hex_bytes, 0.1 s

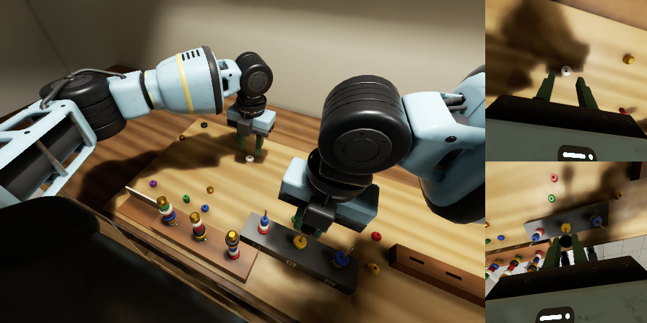R 110 331 157, 0 100 0, 89 0 -46, 22. L 20 404 427, 0 100 0, 89 0 -45, 40. Base. Camera 1268, 0 74 68, 100 0 0

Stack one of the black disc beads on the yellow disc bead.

801801841800800800D8F800800800800800800A1E800800800
